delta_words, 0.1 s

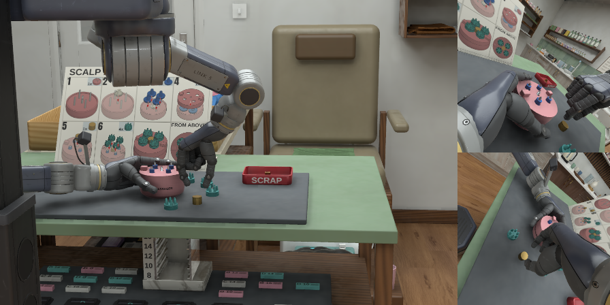R -77 422 1626, -1 100 0, -93 -1 36, 17, tips 15 25 124, 15 69 125, 6 44 74, -10 40 66, -22 39 59. L -156 433 1703, 94 25 -22, -27 18 -94, 96, tips 15 17 120, 22 -114 121, 4 -110 123, -12 -111 119, -27 -101 104. Base. Camera 485, 0 22 98, 100 1 0

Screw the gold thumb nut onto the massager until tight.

R down 2 near 1 tipaway 0 open 1t500500500i500500500m500500501r500500500l500500500 L down 1 near 2 tipaway 0t501496502i499502500m500505502r500504502l500504502 B500500500
